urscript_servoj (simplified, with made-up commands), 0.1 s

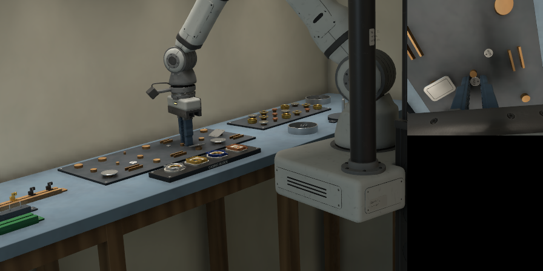R joints -27 33 111 0 36 121, 505 221 12, 0 0 -100, 100 -8 0, 16. Torso joints 486. Camera -1034 1130 454, 82 -52 -23, -54 -84 -6
servoj([-0.4633, 0.5800, 1.9382, -0.0060, 0.6270, 2.1203])
rq_move(219)
set_torso([0.486])

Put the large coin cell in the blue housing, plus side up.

servoj([-0.4632, 0.5727, 1.9373, -0.0059, 0.6350, 2.1202])
rq_move(223)
